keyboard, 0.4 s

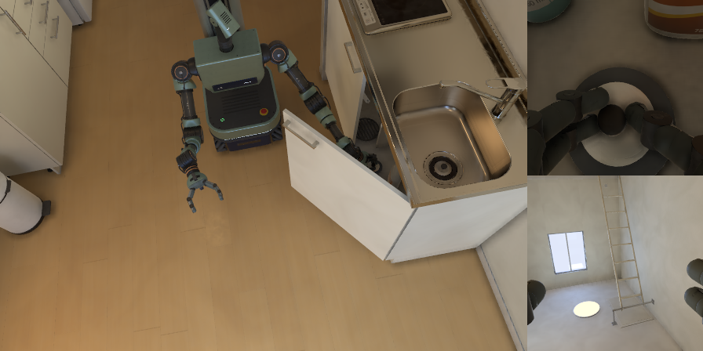R -404 1561 654, 45 1 -89, 89 1 45, 105, tips 0 -62 146, 12 61 146, -12 61 147. L 379 2008 1020, 61 79 7, -14 19 -97, 14, tips 0 16 145, 12 -13 146, -12 -17 147. Camera 2041, -10 89 44, 99 11 0

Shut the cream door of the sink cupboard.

R> x1 L> z4 thumb 0 5 1 index 0 -3 0 middle 0 -5 1
